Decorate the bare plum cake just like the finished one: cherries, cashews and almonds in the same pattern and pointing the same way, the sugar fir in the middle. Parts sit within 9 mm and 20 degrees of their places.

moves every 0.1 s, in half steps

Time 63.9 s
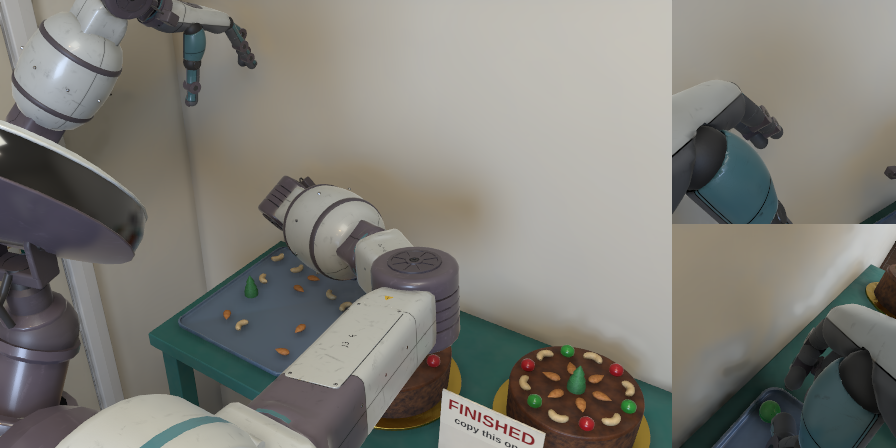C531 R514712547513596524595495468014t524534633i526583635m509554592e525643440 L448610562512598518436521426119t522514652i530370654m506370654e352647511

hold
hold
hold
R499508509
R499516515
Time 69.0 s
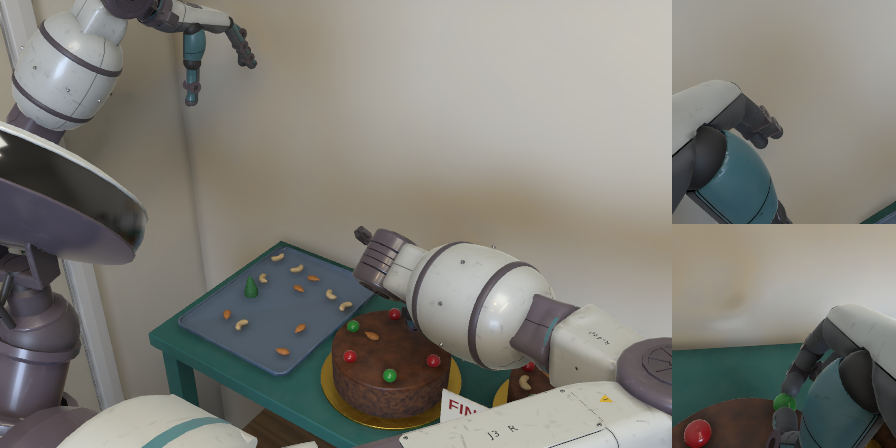C531 R542695491496596527594495532005t525539633i527573635m509555581e580627372 L448610562512598518436521426119t522514652i530370654m506370654e352647511

hold
R499514498
R499526498
R500524500
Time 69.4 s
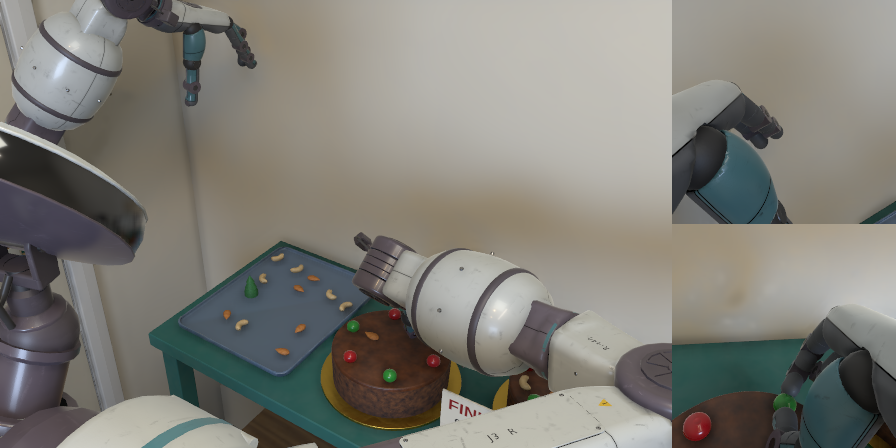C531 R542697491496596526594495532005t525539633i527573635m509555581e580629372 L448610562512598518436521426119t522514652i530370654m506370654e352647511

R501514502t500503499i500498499
R500508500t500501500i500499500
Rt500499500i500501500
hold
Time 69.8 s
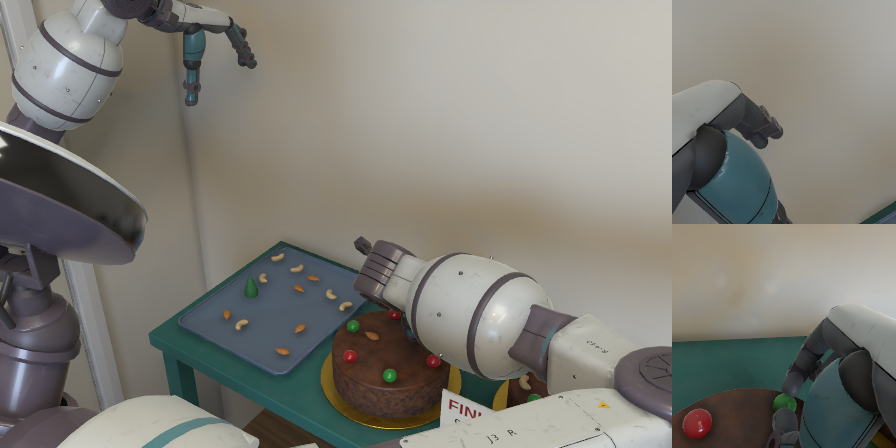C531 R542699491496596527594495532006t524538633i527574636m509555581e580630373 L448610562512598518436521426119t522514652i530370654m506370654e352647511

Rt500499500i500501500
Rt500499500i500501500
Rt500496500i499503500
Rt500495500i499505500
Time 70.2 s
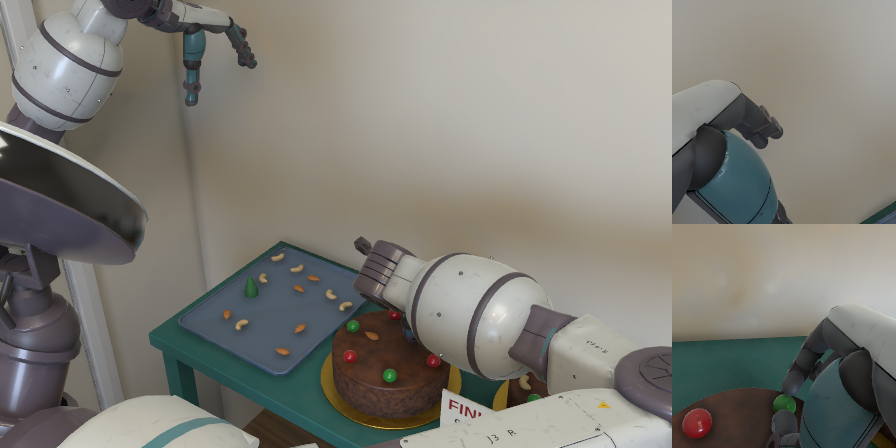C531 R542699491496596527594495532008t524537633i527575636m509555581e580630373 L448610562512598518436521426119t522514652i530370654m506370654e352647511

Rt500497500i499505500m500499503
Rt500501500m500499507
R500496500m500499509
R500482500m500500507e501484497
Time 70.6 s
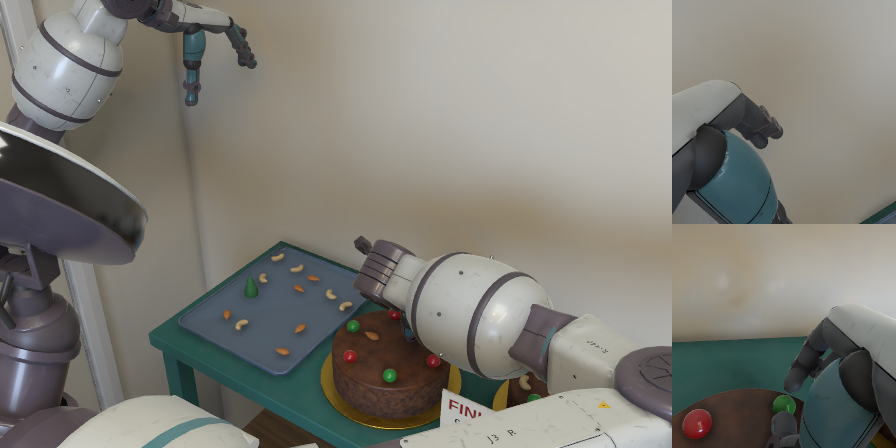C531 R542699491496596527594495532011t524535633i526580636m509554588e580630372 L448610562512598518436521426119t522514652i530370654m506370654e352647511

R497468503t500501500i500499500m500500506
R478458522495500498500t500501500i500498499
R459462546492498496500t500503499i500496498m500500499e473474570
R442480566490498497500t500499500i500499500m500500501e462480593
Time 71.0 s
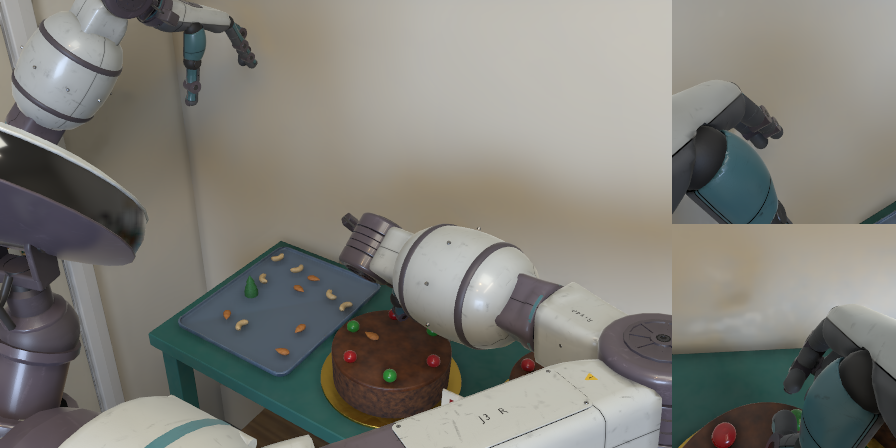C531 R536691497497597523594495533008t524537633i526578634m509554591e578625379 L448610561512598518436521426119t522514652i530370654m506370654e352647511

R432504574490500497500t500501500i500501500e450494608
R430518575490500495500e446504607
R432524574490500495500i500501500e439506605
R434530571490500495500e436512598
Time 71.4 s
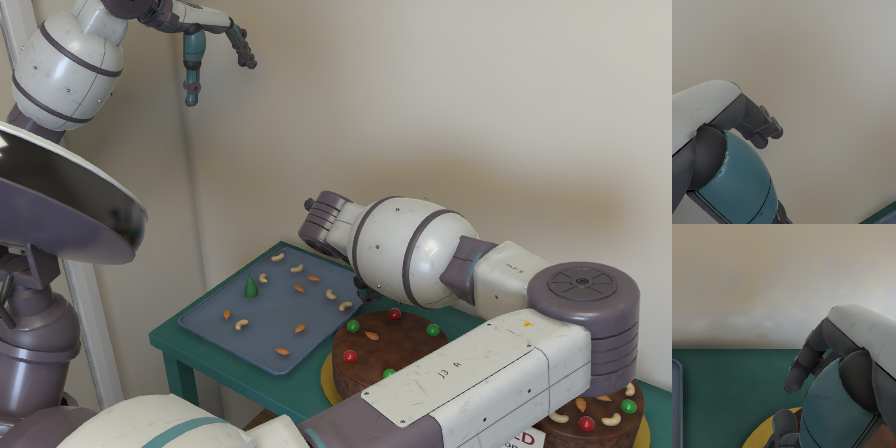C531 R522695513500599515594495534009t524537633i526579635m509554593e566625402 L448610562512598518436521426119t522514652i530370654m506370654e352647511

R434530573490498495500e429514596
R434536571490498497500e425518591
R434538571492500496500e422520586
R435542569492500496500e421524578
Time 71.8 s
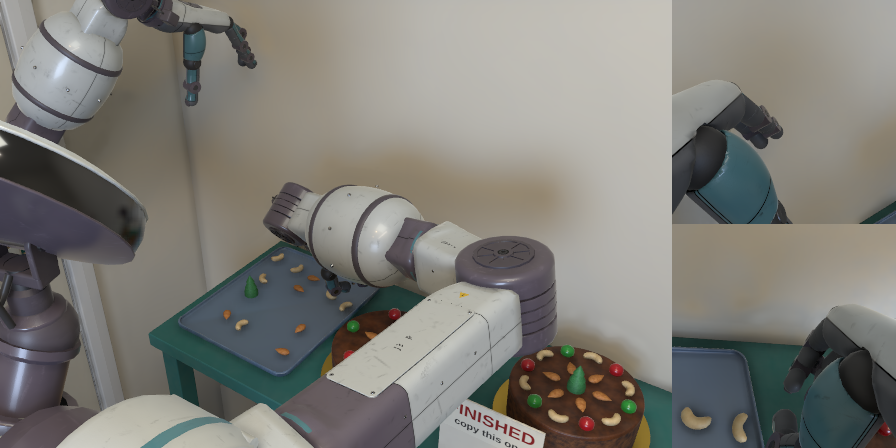C531 R507703528502600507594495534009t524537633i526579635m509554593e550629422 L448610562512598518436521426119t522514652i530370654m506370654e352647511

R440544565492498496500e419526572
R451540555492498496500e430524556
R463534540494500496500e444520540
R481522519
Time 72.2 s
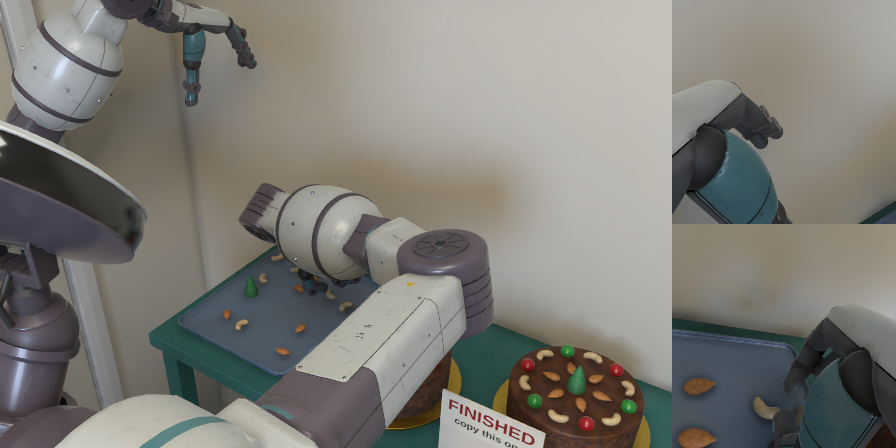C531 R497711539505600501593495535009t524537633i526579635m509554593e534634435 L448610562512598518436521426119t522514652i530370654m506370654e352647511

R496506506
hold
hold
R499516504
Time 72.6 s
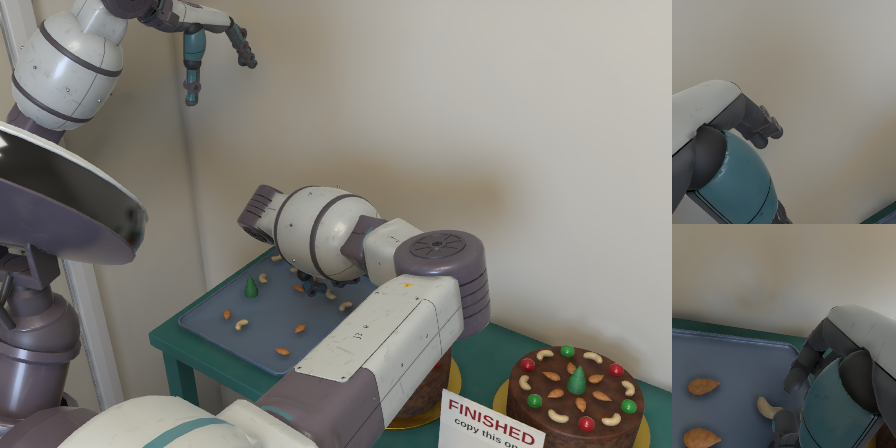C531 R498711539505600502594495535009t524537633i526579635m509554593e533634436 L448610561512598518436521426119t522514652i530370654m506370654e352647511

R496530508
R498530505
R501516502
hold
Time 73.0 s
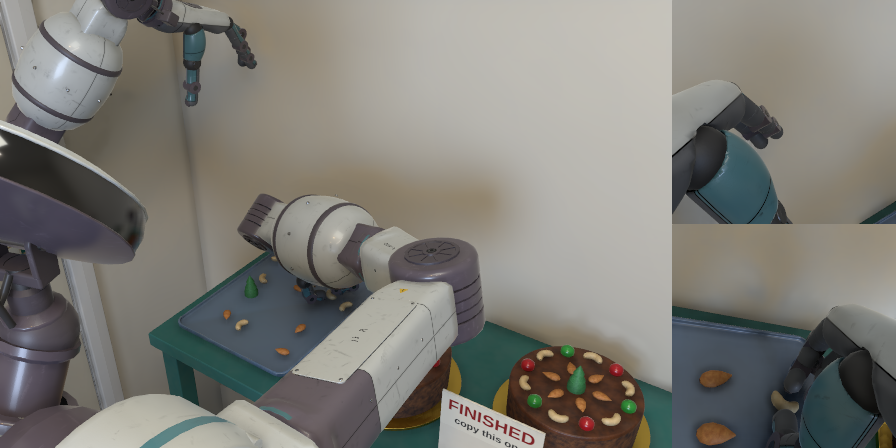C531 R497717540505600501594495535009t524537633i526579635m509554593e532638437 L448610562512598518436521426119t522514652i530370654m506370654e352647511

R500502500
R500500500t500501500i500499500
Rt500505500i501495500
hold
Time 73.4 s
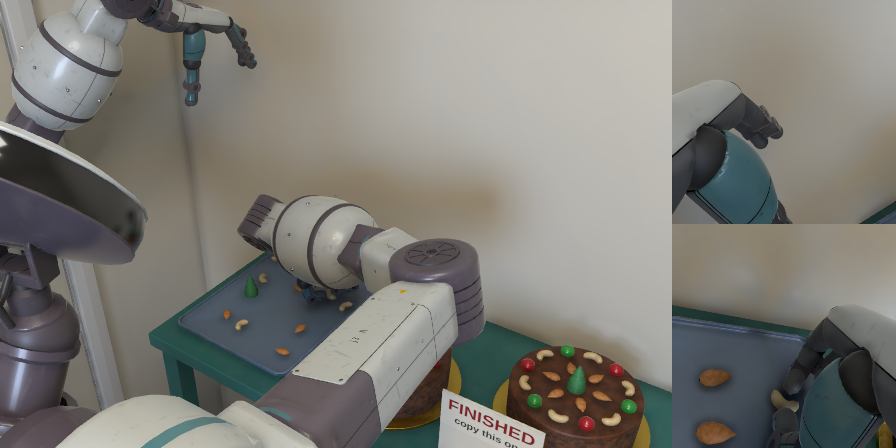C531 R497717540505600502593495535005t524540633i527576635m509554593e532638436 L448610562512598518436521426119t522514652i530370654m506370654e352647511

Ri501495500
Rt500502500i500496500
Rt500502500i500496500
Rt500503500i500496500
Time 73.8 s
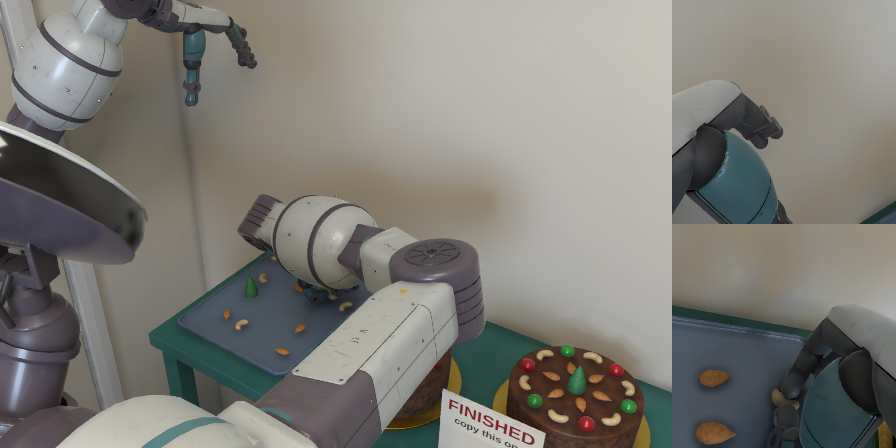C531 R497716540505600502593495535000t524543633i527571635m509554593e532638436 L448610562512598518436521426119t522514652i530370654m506370654e352647511

Rt500503500i501496500
Rt500500499i500499499m500500499
Rt500502498i500498498m500500497
Ri500498498m500499496
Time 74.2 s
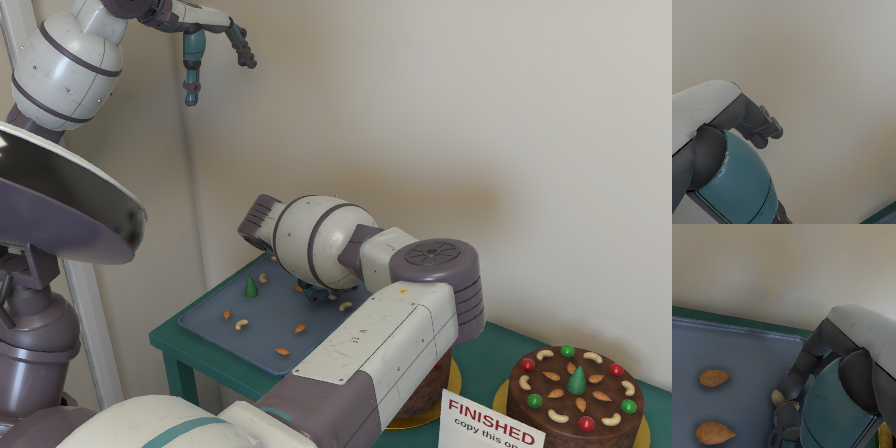C531 R497716540505600502593495535000t524543633i527571635m509554592e532638436 L448610562512598518436521426119t522514652i530370654m506370654e352647511

Rt501504499i501497499m500499496
Rm500500496
R500496500m500500496
R500492500t500502499i500497499m500500496
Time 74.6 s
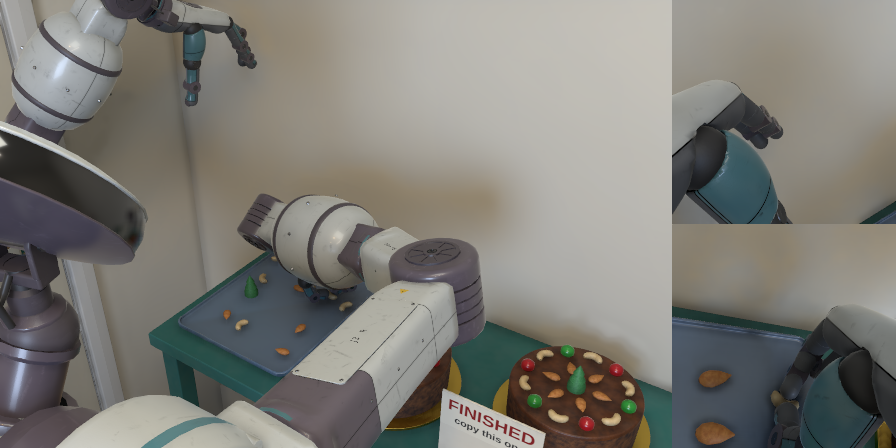C531 R497716540505600502593495535000t524544633i528571635m509554587e532638436 L448610562512598518436521426119t522514652i530370654m506370654e352647511

R499482498500498500500m500500496
R498472494500496500500e509478495
R497456478500492500500t501503499m500501498e526466483
R495444460500488500500e541460471
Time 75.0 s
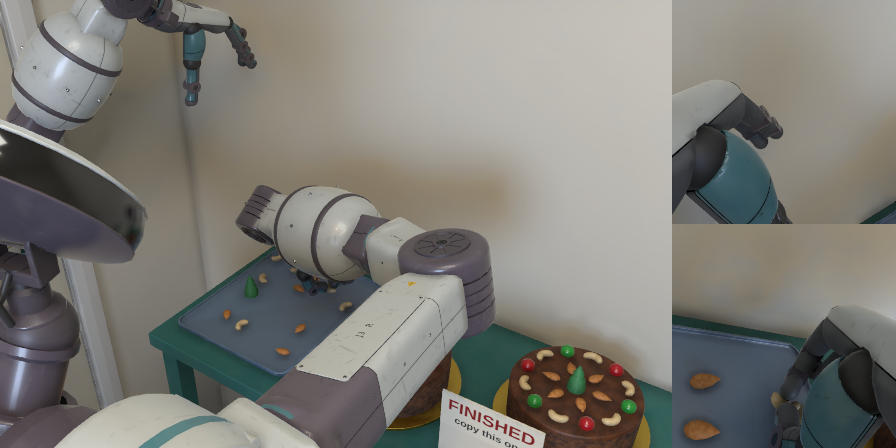C531 R496709537505600502592494539000t524544633i527570635m509554583e535633435 L448610562512598518436521426119t522514652i530370654m506370654e352647511

R499440437500484500500i501497499m500501499e557458457
R506442420498482501500m500501499e569456443
R513450409499482503500e574460432
R518458405499480503500m500500499
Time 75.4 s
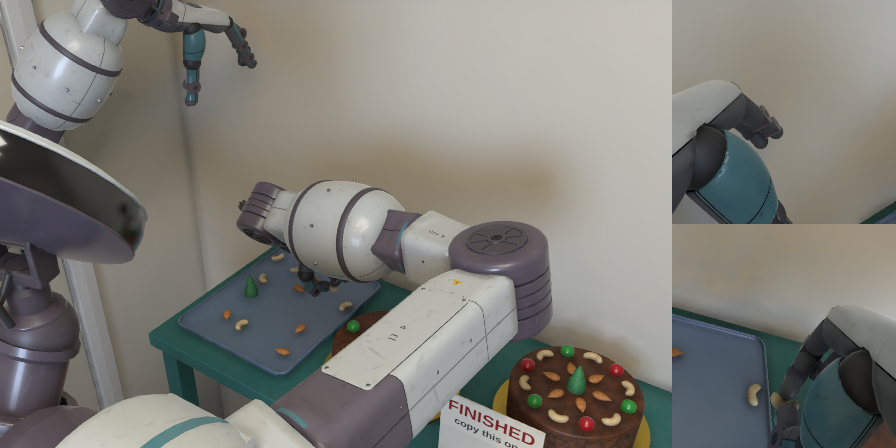C531 R498697520504600504586494551000t524544633i528570636m509555582e548624423 L448610562512598518436521426119t522514652i530370654m506370654e352647511

R521468402496480501500
R523474401496480501500
R525480400498482501500e564478415
R527484400498482501500e562480409
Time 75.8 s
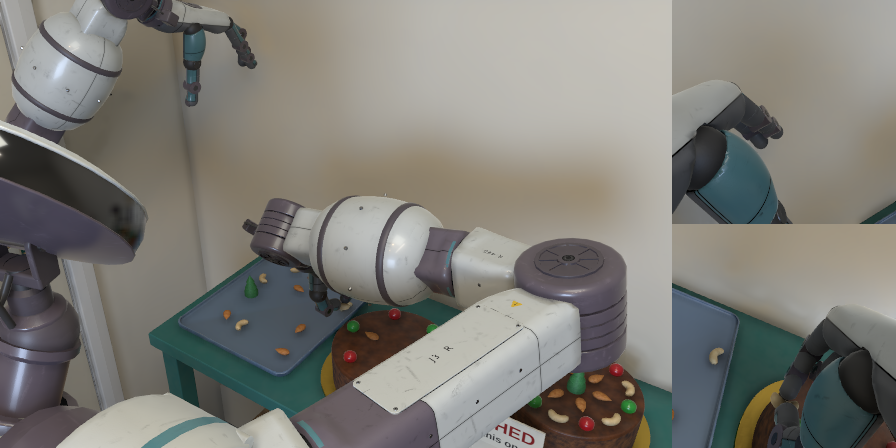C531 R502692501504600504578494562000t524544633i528570636m509555581e563620406 L448610562512598518436521426119t522514652i530370654m506370654e352647511

R529488399498480501500e556484405
R529494399498480501500
R529500399498480501500
R530510401496482501500e546504393
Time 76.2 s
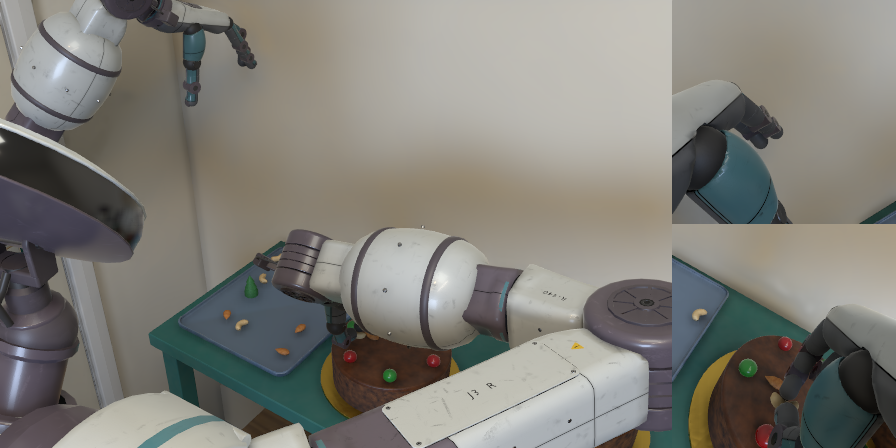C531 R508690479504600505568494573000t524544633i528570636m509555581e575618384 L448610562512598518436521426119t522514652i530370654m506370654e351647511

R524518422498484501500e535506410
R517524445498488501500
R509518471498494501500
R502508493498498501500
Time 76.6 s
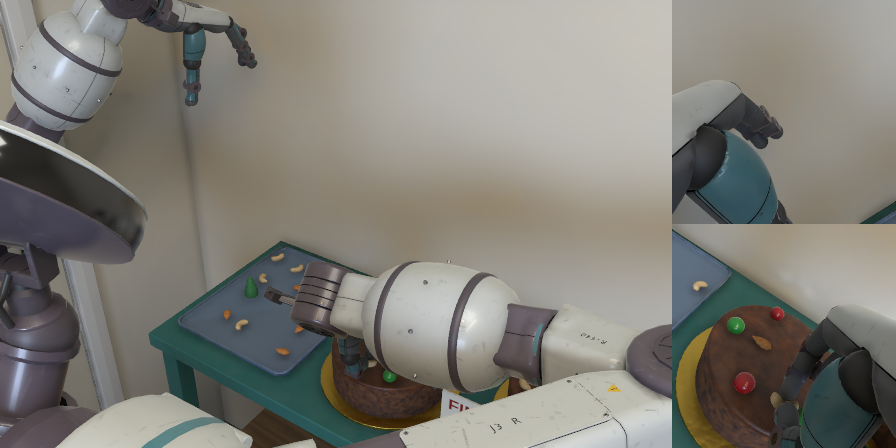C531 R512694467503600505561494579000t524544633i528570636m509555581e581620369 L448610561512598518436521426119t522514652i530370654m506370654e352647511

hold
hold
hold
R501500497
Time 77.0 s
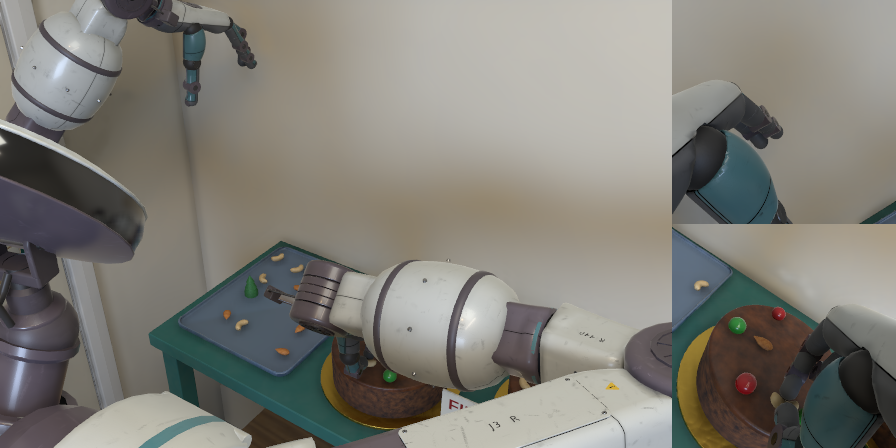C531 R512695467503600504561495579000t524544633i528570636m509555581e581620370 L448610562512598518436521426119t522514652i530370654m506370654e352647511

R502506499500502500500
R501520502500506500500
R501526502500506500500
R500520500
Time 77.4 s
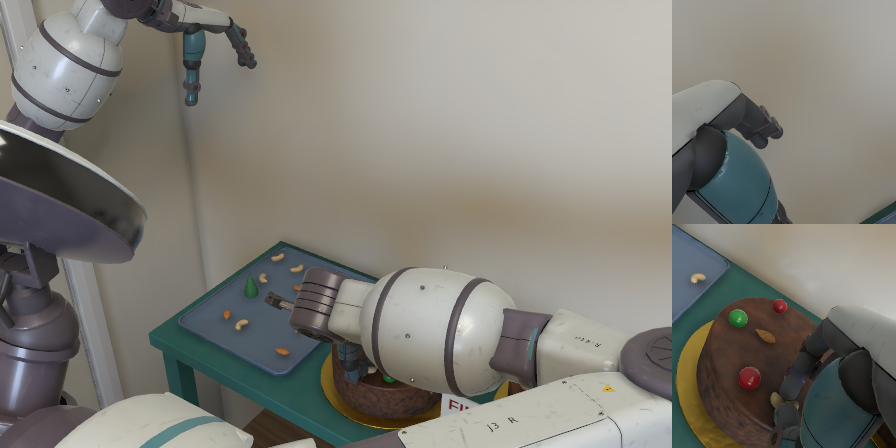C531 R512698467503600504564495577000t524544633i528570636m509555581e580623371 L448610562512598518436521426119t522514652i530370654m506370654e352647511

R500510500t501502500i500498499
Rt499500500i500499500
Rt500499500i500501500
hold
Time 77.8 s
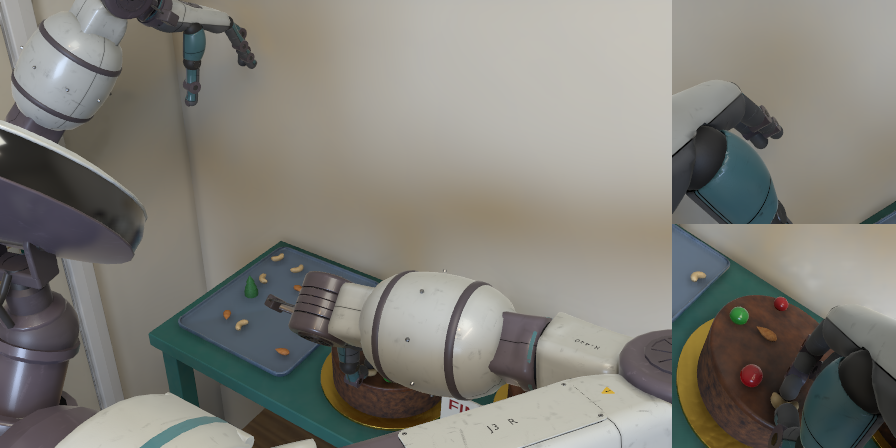C531 R512699467503600504564495577000t524543633i528570636m509555581e580624371 L448610562512598518436521426119t522514652i530370654m506370654e352647511

Rt500498500i500502500
Rt500496500i499506500m500499505
Rt500496500i499506500m500500507
Rm500499509
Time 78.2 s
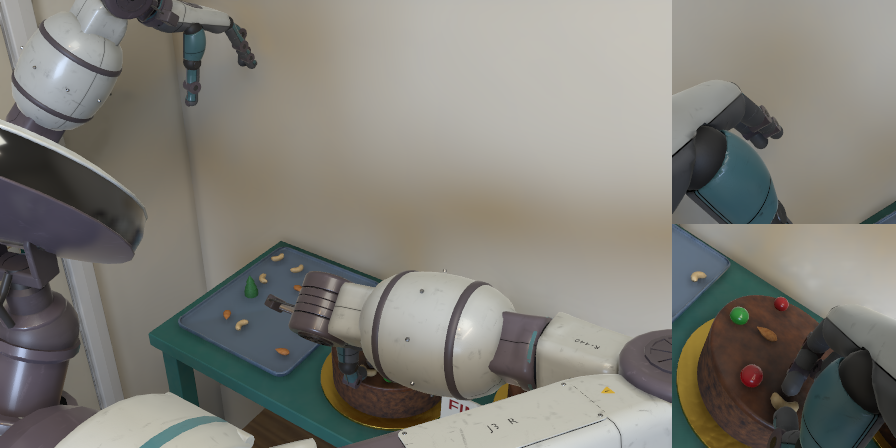C531 R512699467503600504564495577005t524540633i527576636m509554587e580624371 L448610562512598518436521426119t522514652i530370654m506370654e352647511

Rt500499500m499500507
hold
R500490500
R501474502500498500500e501482496
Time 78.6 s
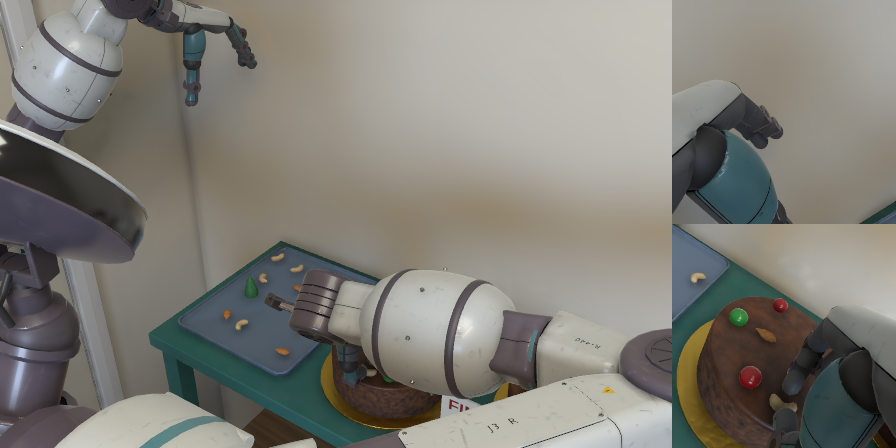C531 R512698467503600504564495577006t524539633i527577636m508554592e580623371 L448610562512598518436521426119t522514652i530370654m506370654e352647511

R494464519500492500500t500498500i499502500m500500501e494472508
R483462550500486500500e489472529
R474472579500480500500e483480548
R469490595500476500500e478494560
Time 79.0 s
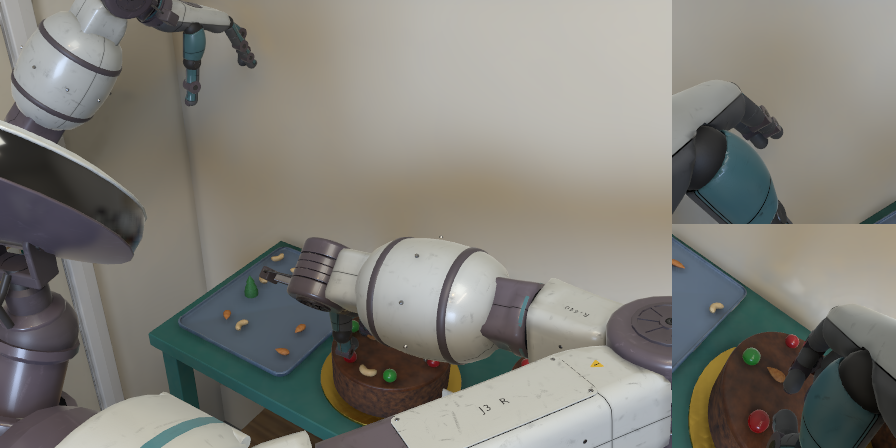C531 R508691479503600504554495584009t524537633i526579636m508554593e578618377 L448610561512598518436521426119t522514652i530370654m506370654e352647511

R469504600500474500500e474502566
R470512597501474502500e471510565
R470510597503476501500e472510560
R469514595503476501500e470512561
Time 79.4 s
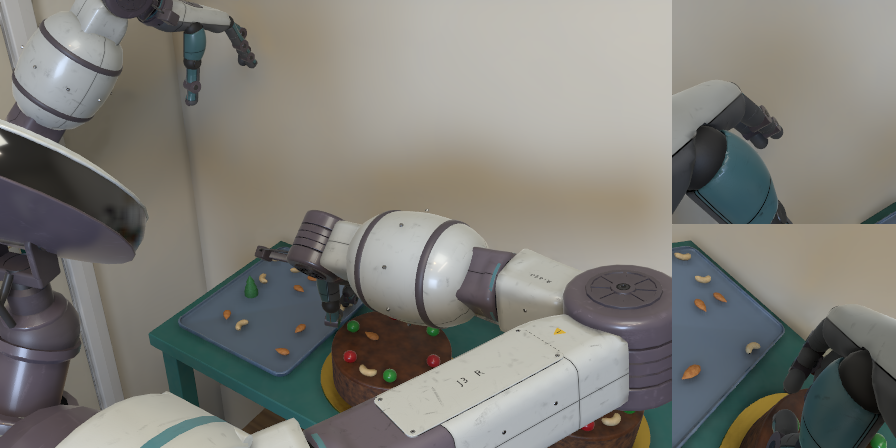C531 R503692498502600504540496592009t524537633i526579636m508554593e572618391 L448610562512598518436521426119t522514652i530370654m506370654e352647511

R468518598503474501500e466512562
R468522598503474501500e466518560
R468524598503476501500e462520562
R470526597503476501500e458522563
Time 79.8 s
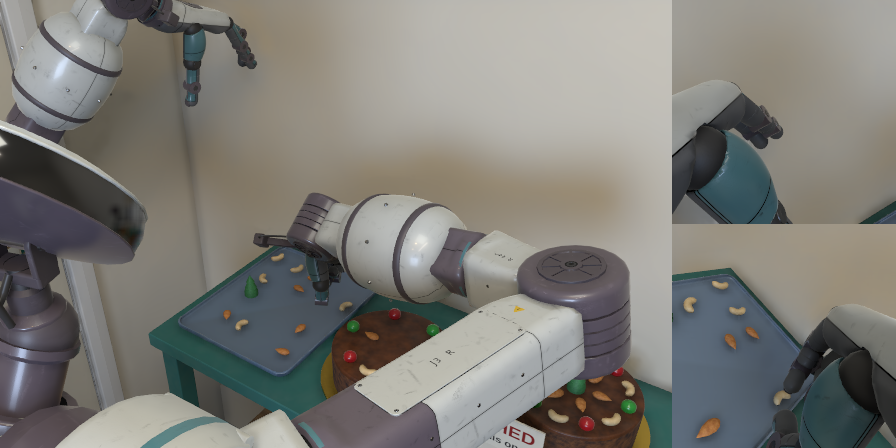C531 R495697518501600504522496597009t524537633i526579636m508554593e564621405 L448610562512598518436521426119t522514652i530370654m506370654e352647511

R470524597503476501500e456522562
R469526595502476499500e453524560
R469528595504474499500e452526557
R469528595504474501500e446528559
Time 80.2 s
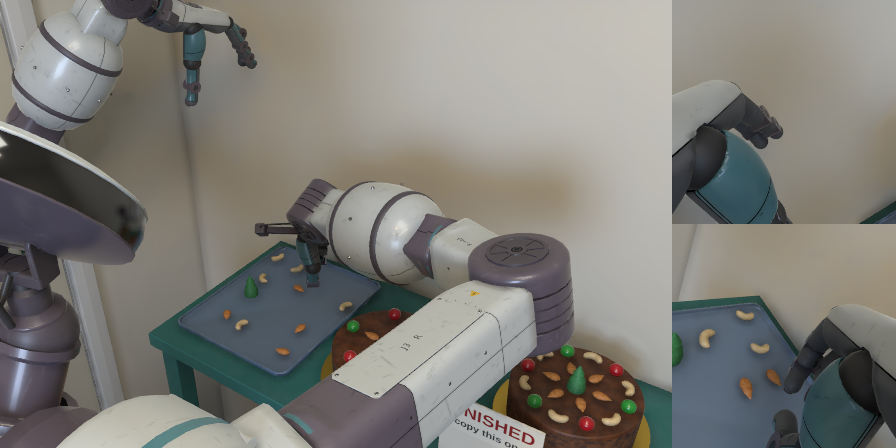C531 R488702542501600504501496600009t524537633i526579636m508554593e553625418 L448610562512598518436521426119t522514652i530370654m506370654e352647511

R471532594503476501500e442532558
R471534594503476501500e433538563
R474534585503478501500
R479532568502482499500
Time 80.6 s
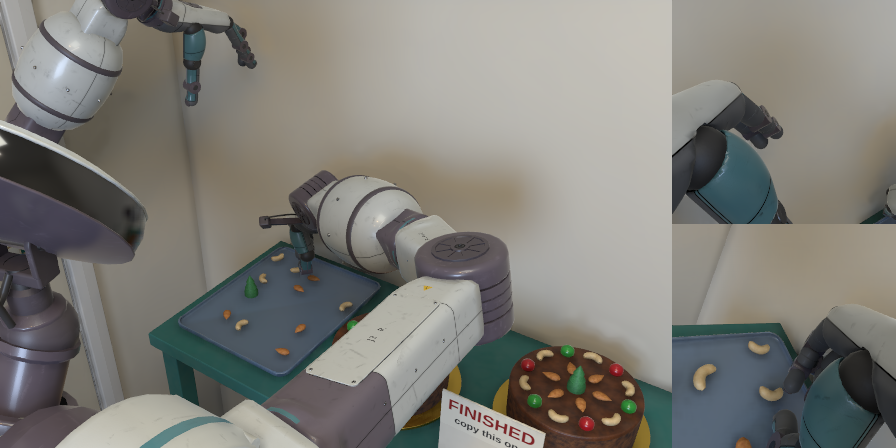C531 R482709561499600504484496599009t524537633i526579636m508554593e539632431 L448610562512598518436521426119t522514652i530370654m506370654e352647511

R486524545502488499500
R494512519
hold
hold
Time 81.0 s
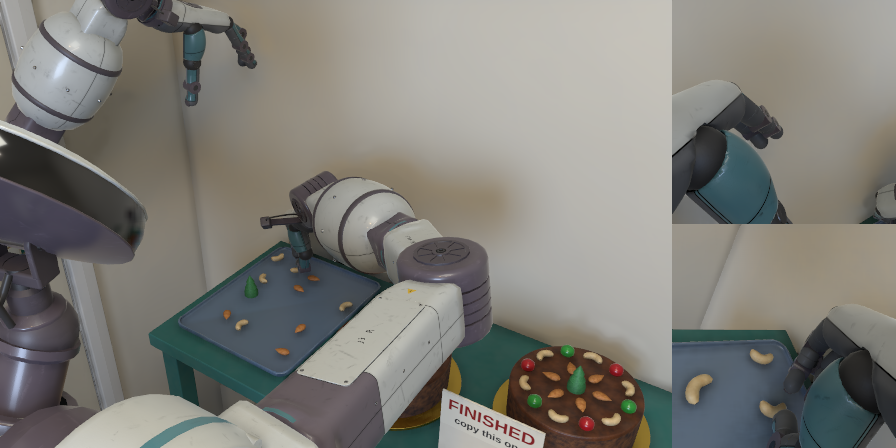C531 R481711565499600504480496598009t524537633i526579636m508554593e534637435 L448610562512598518436521426119t522514652i530370654m506370654e352647511

hold
hold
hold
R499502503
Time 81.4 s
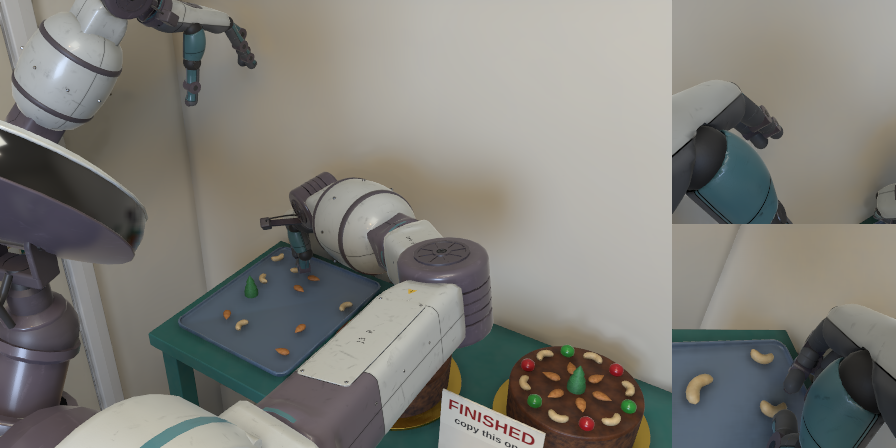C531 R481711565499600505480495598009t524537633i526579636m508554593e534637435 L448610562512598518436521426119t522514652i530370654m506370654e352647511

hold
hold
hold
R495516498
R490530497
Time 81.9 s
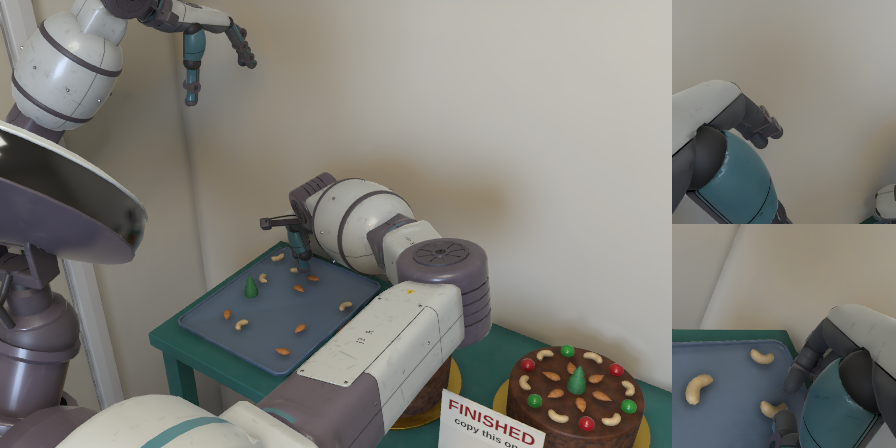C531 R480712565499600505480495598009t524537633i526579636m508554593e534637435 L448610562512598518436521426119t522514652i530370654m506370654e352647511

R493528498
R498514501
R500506500e500498500
Re500496500
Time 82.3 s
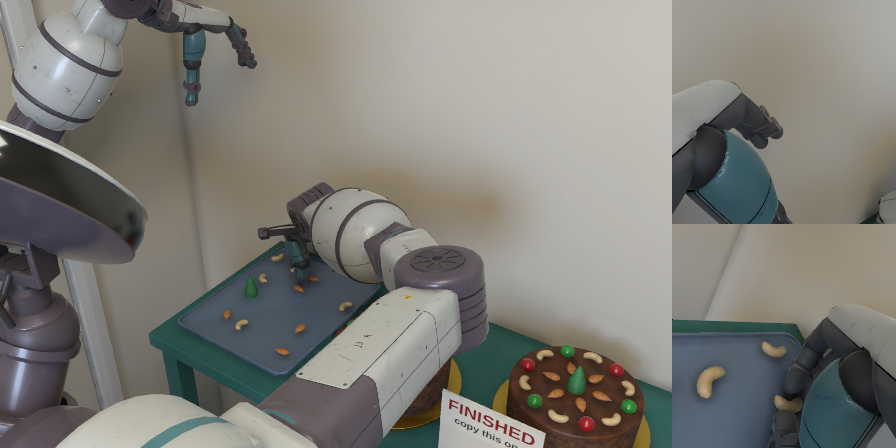C531 R479717565499600505480495598009t524537633i526579636m508554593e533640436 L448610562512598518436521426119t522514652i530370654m506370654e352647511

hold
Rt500503500i500498500
Rt500506500i501494500
hold
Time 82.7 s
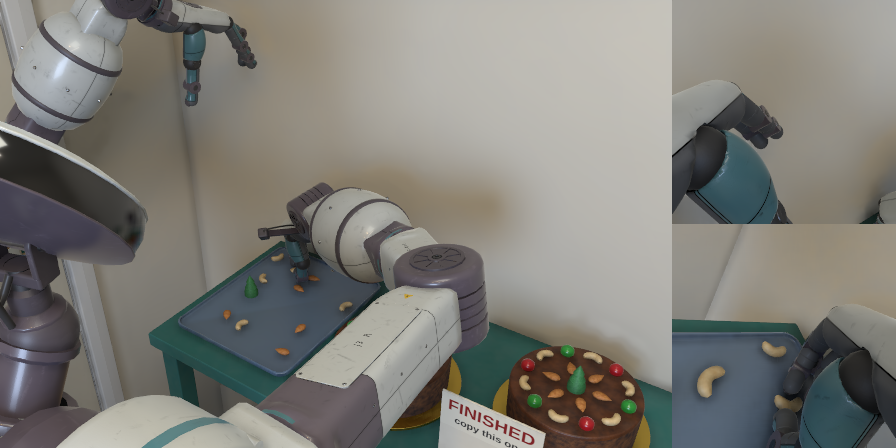C531 R479717565499600505480495598006t524539633i526577636m508554593e533639436 L448610562512598518436521426119t522514652i530370654m506370654e352647511

Ri501494500
R500500500t500502500i500494500
Rt500502500i500494500
Rt500499500i500499499
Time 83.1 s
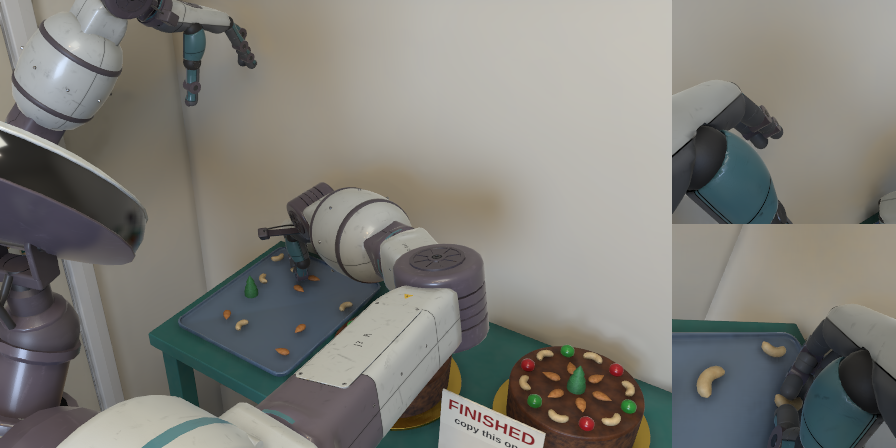C531 R479717565499600505480495598000t524543634i527571637m508554593e533639436 L448610562512598518436521426119t522514652i530370654m506370654e352647511

Rt501501498i501498497m500500498
Rm500499496
Rt501504498i501496498
Rt500504499m501500496
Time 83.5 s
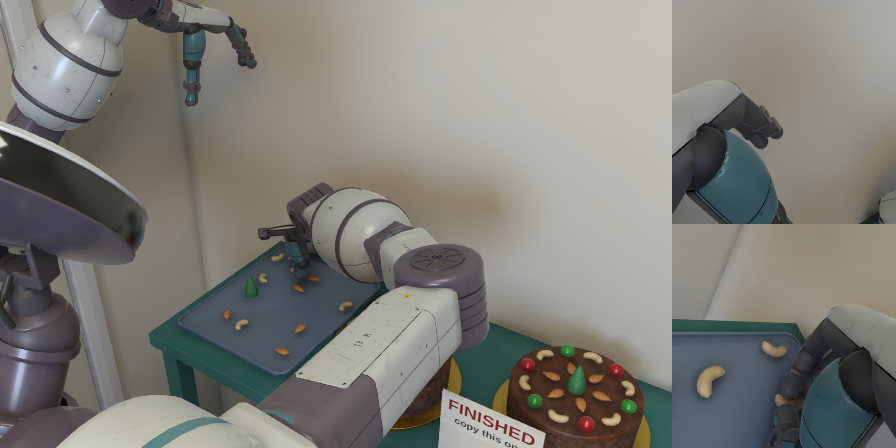C531 R479717565499600505480495598000t524542632i528570635m508554590e533639436 L448610562512598518436521426119t522514652i530370654m506370654e352647511

R500496500m501500496
R500490500m500500496
R502480499500498500500m500500496
R504470494500496500500m500500496
